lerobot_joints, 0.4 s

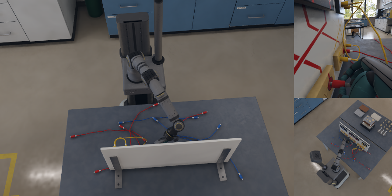R joints -17 61 14 66 101 -71 3, 653 90 70, 75 -13 -65, -18 -98 -1, 2, tips 9 28 90, 15 48 93, 5 38 53. Torso joints 573. Base. Camera 1218 40 1574, -54 1 -84, 7 100 -3
{"j1.pos": -17.1, "j2.pos": 60.7, "j3.pos": 14.1, "j4.pos": 65.8, "j5.pos": 101.1, "j6.pos": -71.0, "j7.pos": 2.6, "grip.pos": 2, "thumb_x.pos": 9.1, "thumb_y.pos": 28.4, "thumb_z.pos": 90.0, "index_x.pos": 15.4, "index_y.pos": 47.5, "index_z.pos": 92.9, "middle_x.pos": 5.3, "middle_y.pos": 38.3, "middle_z.pos": 52.9, "t1.pos": 572.8, "forward.pos": 0.0, "left.pos": 0.0, "turn_left.pos": 0.0}

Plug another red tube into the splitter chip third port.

{"j1.pos": -17.6, "j2.pos": 62.6, "j3.pos": 13.7, "j4.pos": 62.5, "j5.pos": 100.7, "j6.pos": -71.6, "j7.pos": 2.7, "grip.pos": 0, "thumb_x.pos": 18.5, "thumb_y.pos": 55.4, "thumb_z.pos": 68.1, "index_x.pos": 23.0, "index_y.pos": 17.9, "index_z.pos": 63.3, "middle_x.pos": 5.3, "middle_y.pos": 38.2, "middle_z.pos": 52.2, "t1.pos": 572.9, "forward.pos": 0.1, "left.pos": 0.2, "turn_left.pos": 0.0}
